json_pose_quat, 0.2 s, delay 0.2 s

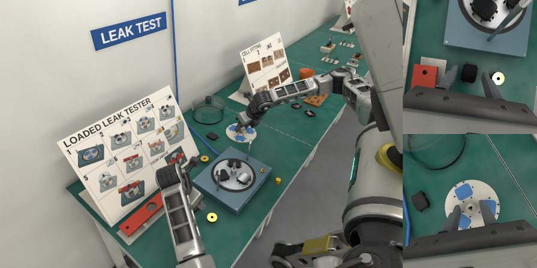R 492 -369 32, 38 -19 -91, -45 -89 0, 43. L 464 66 33, -9 -41 -91, -98 22 0, 56. Base. Camera 208 467 708, 39 -66 -64, -86 -52 1
{"right": {"position": [0.492, -0.369, 0.032], "rotation": [0.051, 0.950, -0.225, 0.210], "gripper": 0.043}, "left": {"position": [0.464, 0.066, 0.033], "rotation": [0.169, 0.609, -0.763, 0.136], "gripper": 0.056}, "base": [0.000, 0.000, 0.000]}

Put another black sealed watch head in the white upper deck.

{"right": {"position": [0.492, -0.369, 0.028], "gripper": 0.000}}
